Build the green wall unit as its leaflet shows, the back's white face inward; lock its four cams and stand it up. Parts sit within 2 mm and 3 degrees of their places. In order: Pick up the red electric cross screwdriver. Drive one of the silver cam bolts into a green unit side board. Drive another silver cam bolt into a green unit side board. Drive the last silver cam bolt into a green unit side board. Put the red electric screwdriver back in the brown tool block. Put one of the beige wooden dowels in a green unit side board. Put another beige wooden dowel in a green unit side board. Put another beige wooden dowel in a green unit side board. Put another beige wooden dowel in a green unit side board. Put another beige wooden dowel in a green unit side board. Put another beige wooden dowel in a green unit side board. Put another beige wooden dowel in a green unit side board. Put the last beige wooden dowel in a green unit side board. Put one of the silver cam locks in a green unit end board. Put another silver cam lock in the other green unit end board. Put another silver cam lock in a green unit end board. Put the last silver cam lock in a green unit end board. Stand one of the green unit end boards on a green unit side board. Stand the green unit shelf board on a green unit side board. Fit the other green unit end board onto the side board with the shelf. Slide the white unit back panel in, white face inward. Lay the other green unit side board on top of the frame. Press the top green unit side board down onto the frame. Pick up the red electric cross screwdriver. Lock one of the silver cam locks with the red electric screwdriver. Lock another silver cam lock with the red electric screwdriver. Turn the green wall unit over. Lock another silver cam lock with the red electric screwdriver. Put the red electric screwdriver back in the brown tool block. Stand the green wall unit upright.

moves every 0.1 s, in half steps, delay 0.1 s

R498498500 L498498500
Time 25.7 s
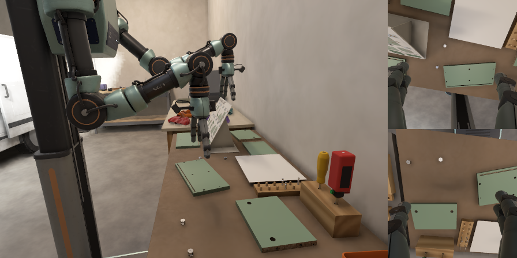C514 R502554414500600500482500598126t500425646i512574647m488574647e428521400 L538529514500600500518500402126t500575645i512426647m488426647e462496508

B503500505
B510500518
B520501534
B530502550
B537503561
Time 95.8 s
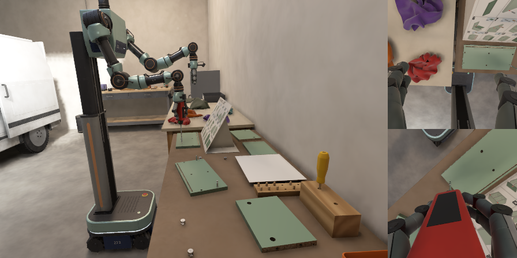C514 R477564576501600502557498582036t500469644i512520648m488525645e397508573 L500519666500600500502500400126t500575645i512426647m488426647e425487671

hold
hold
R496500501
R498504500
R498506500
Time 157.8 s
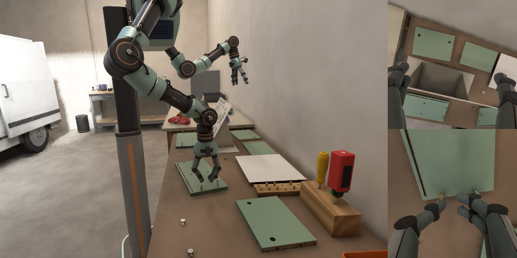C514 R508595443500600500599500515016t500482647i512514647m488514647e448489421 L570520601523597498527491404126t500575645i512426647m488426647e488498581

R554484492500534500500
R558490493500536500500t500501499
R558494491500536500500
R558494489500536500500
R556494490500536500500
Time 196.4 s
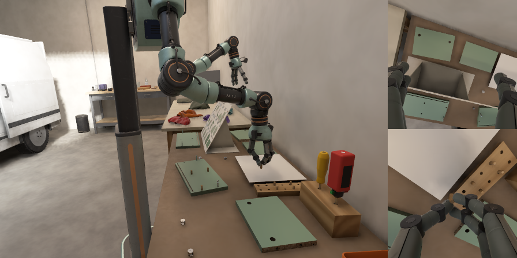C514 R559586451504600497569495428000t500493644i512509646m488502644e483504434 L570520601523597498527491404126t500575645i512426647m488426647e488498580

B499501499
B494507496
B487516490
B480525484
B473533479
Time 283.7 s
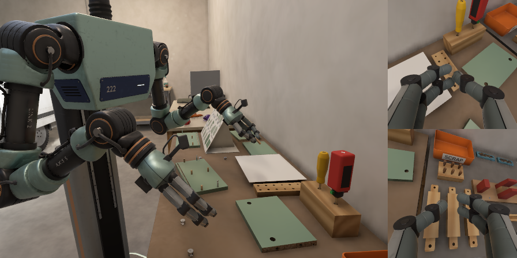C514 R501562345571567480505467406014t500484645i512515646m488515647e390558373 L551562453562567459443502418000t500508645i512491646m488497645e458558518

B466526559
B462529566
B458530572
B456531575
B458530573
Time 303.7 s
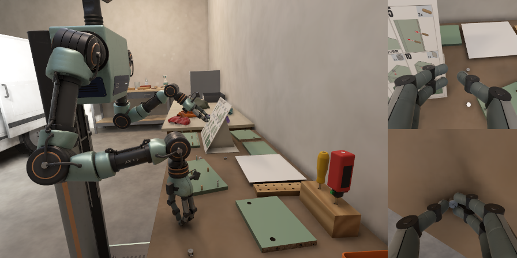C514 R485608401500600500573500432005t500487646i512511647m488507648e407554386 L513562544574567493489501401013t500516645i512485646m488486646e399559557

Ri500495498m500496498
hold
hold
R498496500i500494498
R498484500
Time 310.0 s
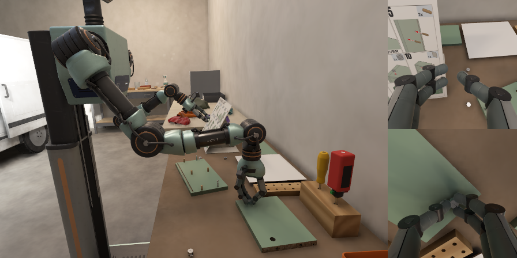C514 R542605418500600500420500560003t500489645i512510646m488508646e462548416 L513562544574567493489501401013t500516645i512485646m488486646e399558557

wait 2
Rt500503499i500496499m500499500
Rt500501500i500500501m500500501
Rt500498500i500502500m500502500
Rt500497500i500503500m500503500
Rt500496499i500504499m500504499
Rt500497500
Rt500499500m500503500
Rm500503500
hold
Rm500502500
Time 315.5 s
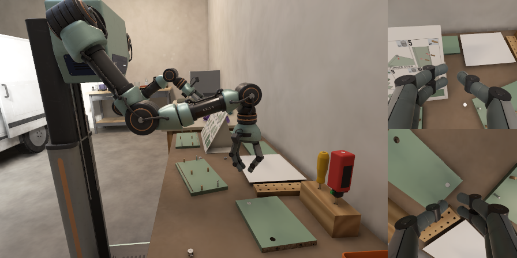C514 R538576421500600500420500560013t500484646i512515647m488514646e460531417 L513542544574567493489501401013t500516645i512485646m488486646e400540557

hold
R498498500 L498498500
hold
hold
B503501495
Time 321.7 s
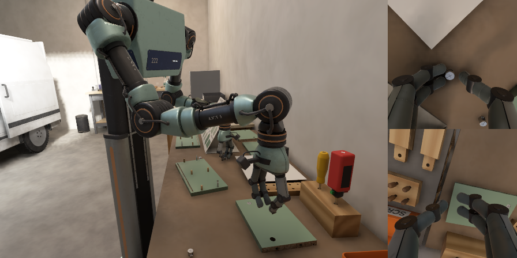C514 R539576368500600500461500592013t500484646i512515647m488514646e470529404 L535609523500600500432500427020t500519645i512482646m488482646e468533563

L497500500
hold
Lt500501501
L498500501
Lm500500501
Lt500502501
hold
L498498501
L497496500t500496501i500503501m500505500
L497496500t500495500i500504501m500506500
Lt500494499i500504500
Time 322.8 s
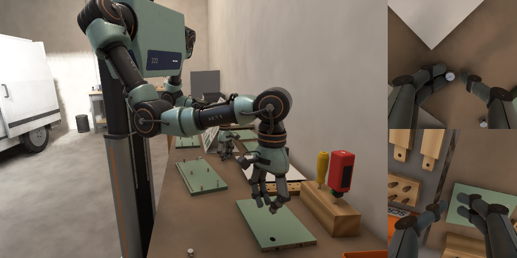C514 R539576368500600500461500592013t500484646i512515647m488514646e470529404 L535609523500600500432500427019t500519646i512482646m488483647e468533563

Lt500493499i500506499m500506499
L498498501t500494500i500506500m500506500
Lt500495500i500505500m500506500
Lt500499500i500500499m500501500
Lt500496498i500502499m500503498
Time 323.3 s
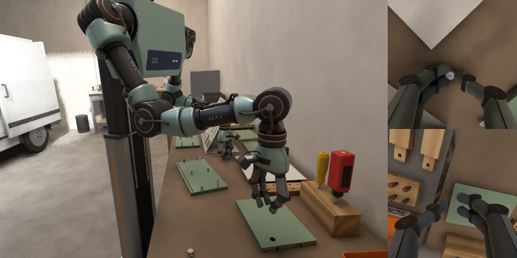C514 R539576368500600500461500592013t500484646i512515647m488514646e470529404 L535608523500600500432500427005t500511646i512489647m488490647e468533563

Lt500493496i500504498m500505497
hold
Lt500493497i500506498m500506498
hold
hold
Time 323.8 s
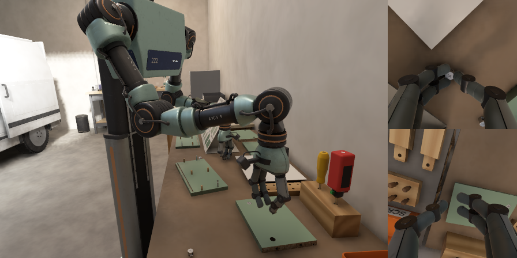C514 R539576368500600500461500592013t500484646i512515647m488514646e470529404 L535608523500600500432500427003t500510645i512489646m488490647e468533563

hold
L498496501
L498484501
L500470500
L504458502500506500500
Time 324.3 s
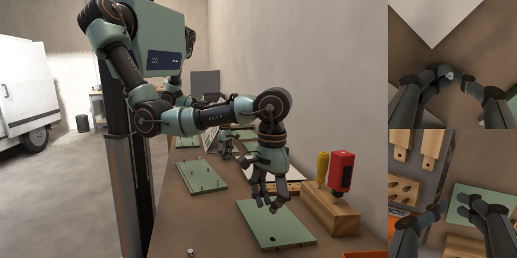C514 R539576368500600500461500592013t500484646i512515647m488514646e470529404 L535607523500600500432500426003t500510645i512489646m488491647e468533563

L512456506501512502500
L530464510501526502500
L547476513503538500500
L557480518504550502500
L563480521505554504500
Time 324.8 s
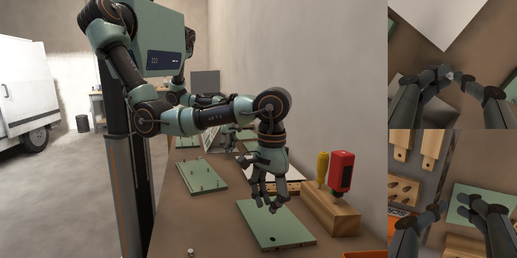C514 R539576368500600500461500592013t500484646i512515647m488514646e470529404 L541598525500600501420501440003t500510645i512489646m488491647e475532568

L567478523505556504500
L565478524504556502500
L566480526502556503500
L562482527502554503500
L554484527501550504500
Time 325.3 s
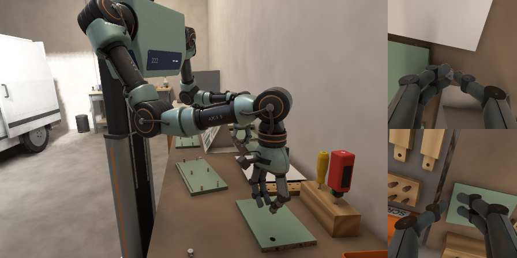C514 R539576368500600500461500592013t500484646i512515647m488514646e470529404 L559593531498600506401499487003t500510645i512489646m488491647e494531572

L551486529500548503500
L549490536500550503500
L549492543498554504500
L546494553498556504500
L540498558497556502500
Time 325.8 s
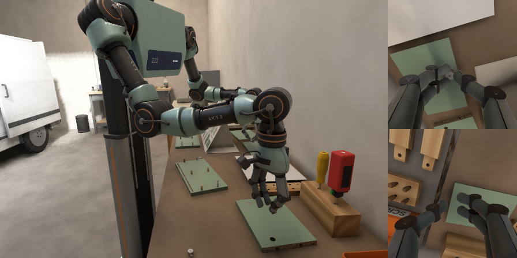C514 R539576368500600500461500592013t500484646i512515647m488514646e470529404 L574590540497600506406495534003t500510645i512489646m488491647e507526576

L533502565497556502500
L528502569497556502500
L526504573497556502500
L524504574497556502500
L521506576497556502500
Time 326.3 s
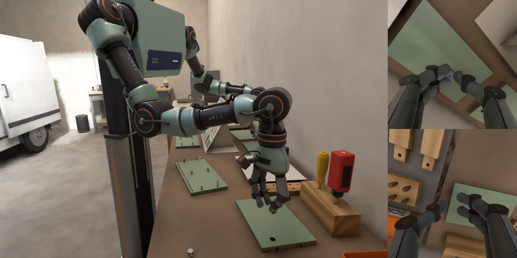C514 R539576368500600500461500592013t500484646i512515647m488514646e470529404 L584591557497600505435495576003t500510645i512489646m488491647e513516585

L521506579497558502500
L521504579497558500500
L521504579497558500500
L519506580497558500500
L518504579497556500500
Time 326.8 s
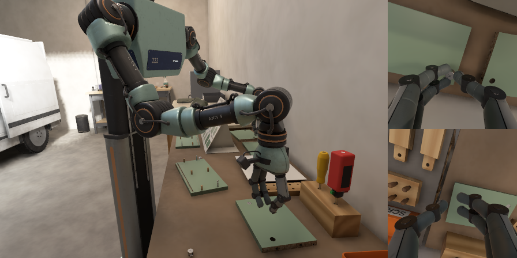C514 R539576368500600500461500592013t500484646i512515647m488514646e470529404 L590593578497600503482497598003t500510645i512489646m488491647e517509591

L517502577496556498500
L515502571498552497500
L513500565498548497500
L510502555499540498500
L506512535500526497500
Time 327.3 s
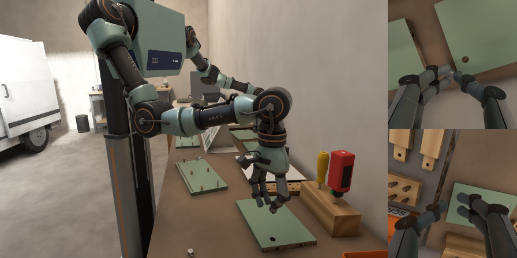C514 R539576368500600500461500592013t500484646i512515647m488514646e470529404 L595595598499600500530500595003t500510645i512489646m488491647e522506590

L501522519500516497500
L499516506
hold
L497498500
hold
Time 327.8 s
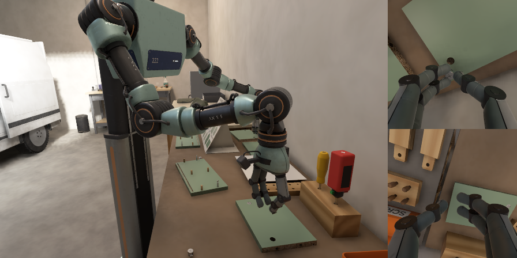C514 R539576368499600500461500592013t500484646i512515647m488514646e470529404 L597599603500600500542500591003t500510645i512489646m488491647e525508587

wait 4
L498496497
hold
hold
Lt500495498m500506497
hold
L496498498501502502500
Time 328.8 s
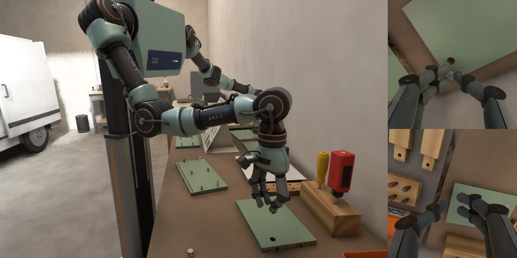C514 R539576368499600500461500592013t500484646i512515647m488514646e470529404 L597599603500600500542500591003t500510645i512489646m488491647e525508587

L491502501501508502500
L486510505500512500500
L485514506500514500500
L484514505500512500500
L490512503500508500500
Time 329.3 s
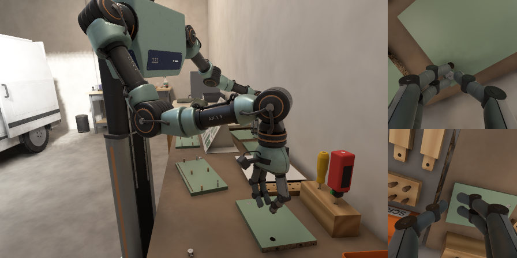C514 R539576368500600500461500592013t500484646i512515647m488514646e470529404 L595601604500600500549500587003t500510645i512489646m488491646e525509586

L494512499
hold
hold
hold
hold
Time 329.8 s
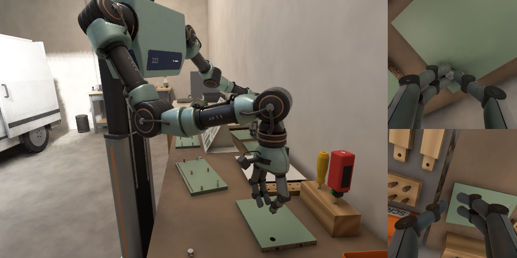C514 R539576368500600500461500592013t500484646i512515647m488514646e470529404 L594604604499600500552500585003t500510645i512489646m488491646e525510585

hold
L497502500
L497504500
L499502498
hold
L497498500
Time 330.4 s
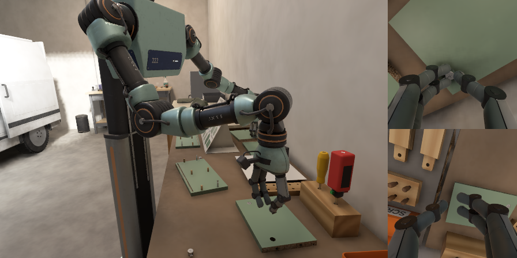C514 R539576368499600500461500592013t500484646i512515647m488514646e470529404 L594605604499600500552500585003t500510645i512489646m488491646e526510584

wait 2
Lt500496499i500504499m500504499
Lt500499500i500501500m500501500
Lt500501500i500499500m500499500
Lt500502500i500498500m500498500
Lt500504500i500497500m500497500
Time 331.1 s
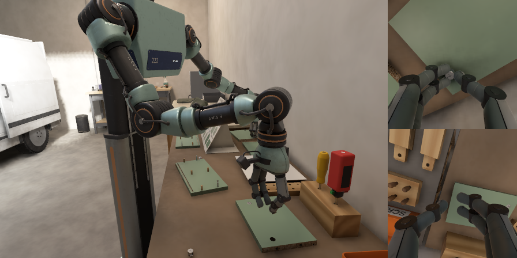C514 R539576368500600500461500592013t500484646i512515647m488514646e470529404 L594605604499600500552500585005t500511646i512488647m488490647e526510584

Li500497500
Lt500503500m500498500
Lm500498500
Li500501500
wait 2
L497488500
L497480500
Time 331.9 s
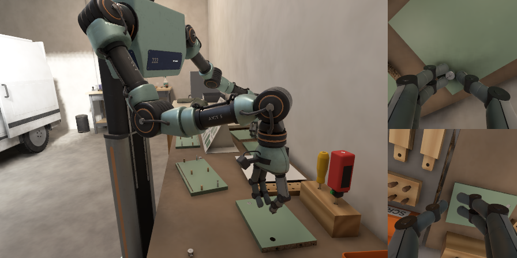C514 R539576368500600500461500592013t500484646i512515647m488514646e470529404 L594605604499600500552500585012t500515645i512486647m488486647e526510584

L497478500i500499500
L496482498
L496488498t500501500m500499500
hold
L494496492
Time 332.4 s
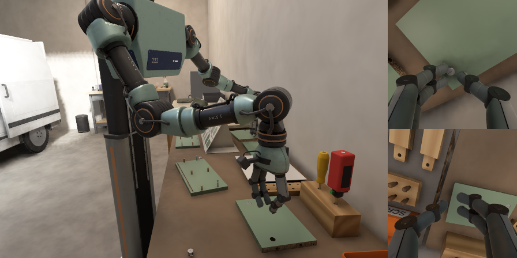C514 R539576368500600500461500592013t500484646i512515647m488514646e470529404 L594601604500600500552500585012t500515645i512486647m488486647e524508587

L488496484
L486496481
L487498482
L492504489
L494512495
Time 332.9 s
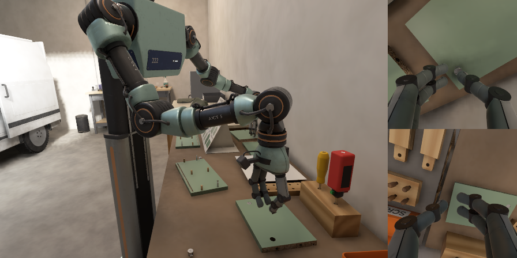C514 R539576368500600500461500592013t500484646i512515647m488514646e470529404 L592601601499600500552500585013t500516645i512485647m488485647e521508589

L498516497
L499516498
L497514500
L497512500
L497508500
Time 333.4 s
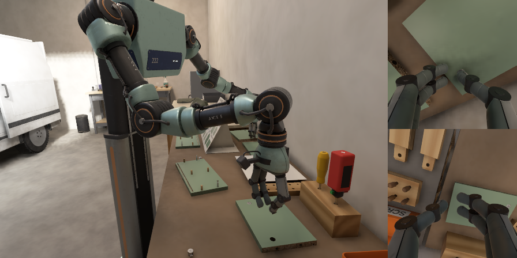C514 R539576368500600500461500592013t500484646i512515647m488514646e470529404 L592605600499600500552500585013t500516645i512486646m488485647e522511586

hold
hold
hold
R486506501500508500500t500497499i500503499m500503500 L498486501t500500501
R468514501500518500500 L498466501
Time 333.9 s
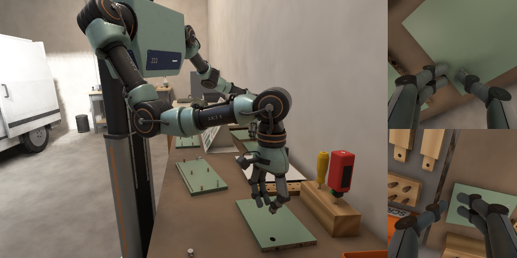C514 R539576368500600500462500592013t500484646i512515647m488514646e470529404 L592605600499600500552500585013t500516645i512486646m488485647e522511586

R445524503500530500500t500497500i500503500m500503500 L498452501
R430530502500540500500 L494452499
R420536499500544500500 L493468498
R417538499502546499500 L496486498
R420538499502544499500
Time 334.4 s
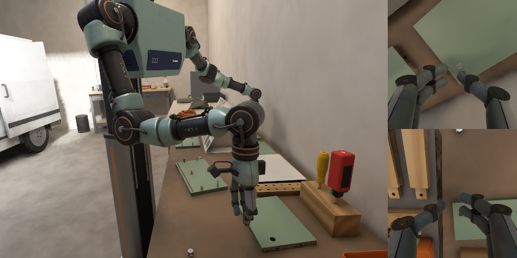C514 R523584368500600500493500600020t500481646i512518647m488518646e456535405 L591596600500600501552500585013t500516646i512485647m488485647e520504593

R423536499500544500500
R423536499500544500500
R424536498500544500500
R427534499500540500500
R439530498500534500500
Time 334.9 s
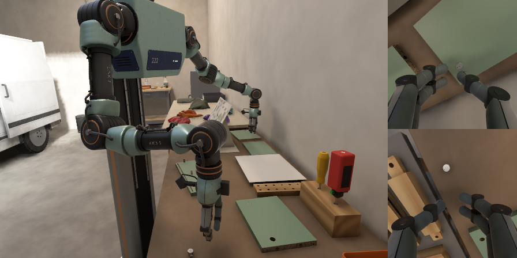C514 R503594369500600500533500594020t500481646i512518647m488518646e434538404 L592596600499600500552500585013t500516646i512485647m488485647e520504593

R459532498500524500500
R479532498500512500500
R492522499
hold
hold
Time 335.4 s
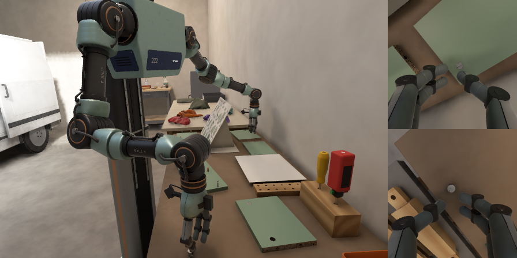C514 R496601369500600500547500588020t500481646i512518647m488518646e425538404 L592596600499600500552500585013t500516646i512485647m488485647e520505593

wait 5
R497500500
hold
hold
hold
R493500500500506500500
R487500502500512500500
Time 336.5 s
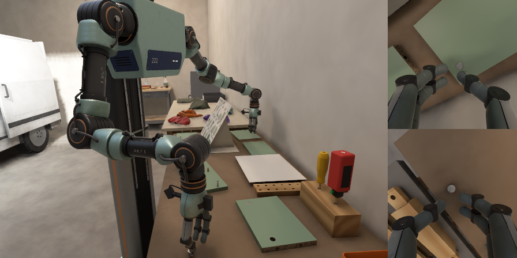C514 R496601369500600500546500589020t500481646i512518647m488518646e425538404 L592596600499600500552500585013t500516646i512485647m488485647e520505593

R482500503500518500500
R480500503500520500500
R481500501500518500500
R487498499500512500500
R493500500500506500500
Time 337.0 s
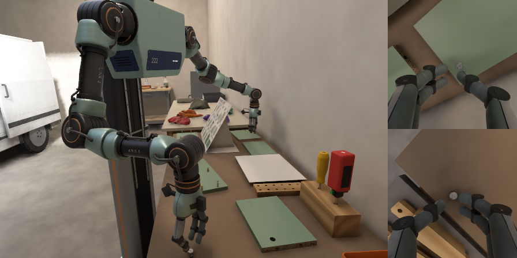C514 R492601369500600500559500581020t500481646i512518647m488518646e421537404 L592596600499600500552500585013t500516646i512485647m488485647e520505593

R496502501
R498512501
R497520500
R497522500
R497520500
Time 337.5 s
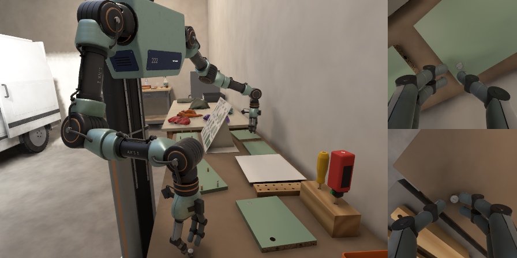C514 R491604370500600500561500579020t500481646i512518647m488518646e421537405 L592596600499600500552500585013t500516646i512485647m488485647e520505593

R499518498
R499514498
R498508501
R498502501
hold
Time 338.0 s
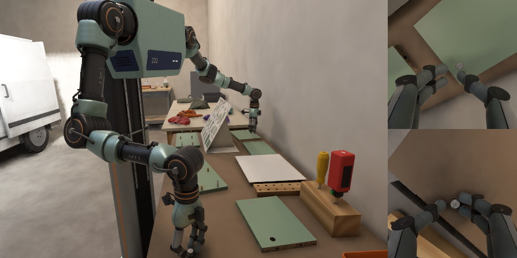C514 R491608369500600500561500579020t500481646i512518647m488518646e422538406 L592596600499600500552500585013t500516646i512485647m488485647e520505593

Rt500505500i500495500m500496500
Rt500506500m500495500
Rt500506500i500494500
Rt500506500i500494500m500495500
Rt500506500i500494500m500495500
Rt500506500i500494500m500495500
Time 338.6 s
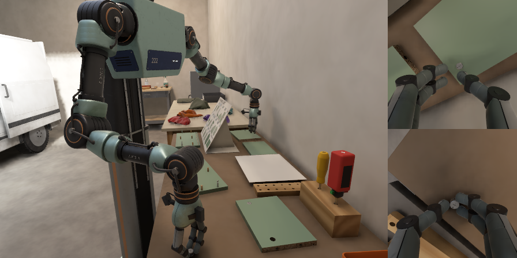C514 R491608370500600500561500579008t500487646i512512647m488513647e422538406 L592596600499600500552500585013t500516646i512485647m488485647e520505593

Rt500502499i500498499m500499500
Rt500505497i500496498m500497498
Rt500507496i500495497m500495497
hold
Rt500507497i500494498m500494498
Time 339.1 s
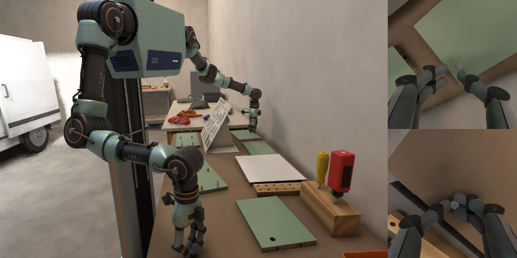C514 R491608370500600500561500579004t500490646i512510647m488511646e422538406 L592596600499600500552500585013t500516646i512485647m488485647e520505593

hold
R497496500
R497484500
R499472498
R506462501502502499500
